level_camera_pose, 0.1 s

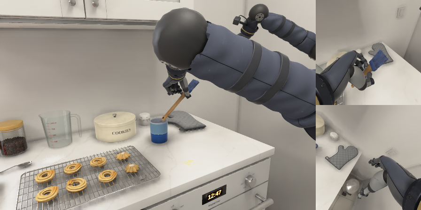R 346 71 992, 0 100 0, -48 0 88, 96, tips 15 -12 123, 21 106 124, 4 106 125, -13 107 122, -28 104 102. L 98 186 815, 35 90 27, 41 11 -90, 10, tips 18 -29 107, 18 -63 108, 6 -45 65, -10 -42 58, -22 -41 52. Camera 1310, -1 26 97, 100 4 0
R587518498500600500452500588096t500500500i500500500m500500500r500500500l500500500 L524546454535590527541511410010t500500500i500500500m500500500r500500500l500500500

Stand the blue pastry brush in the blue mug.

L520544464542584535552509415000t499498498i501504498r500501500l501501500
